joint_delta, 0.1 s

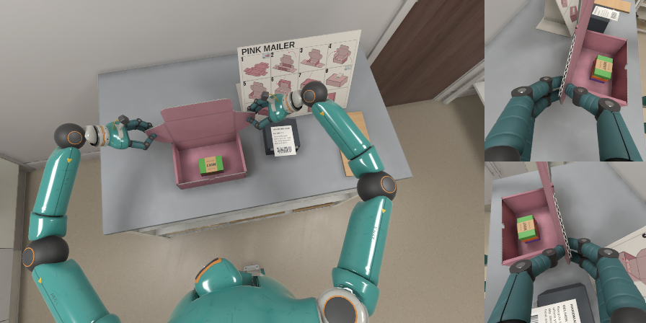R joints 75 55 -50 68 -64 69 -144, 612 -158 1030, 18 71 -69, 97 -25 0, 0, tips 0 -7 142, 12 6 144, -12 9 145. L joints 69 53 -38 70 -72 73 -142, 609 166 1033, 20 -72 -66, -96 -27 0, 0, tips 0 6 142, 12 -7 144, -12 -9 145. Torso joints 481. Base. Camera 203 -45 1852, 30 -7 -95, -18 -98 1

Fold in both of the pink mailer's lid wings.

R497513492525499479522500t500520489i500485493m500481491 L491510500526494484525500t500481489i500516492m500518491 B500500500
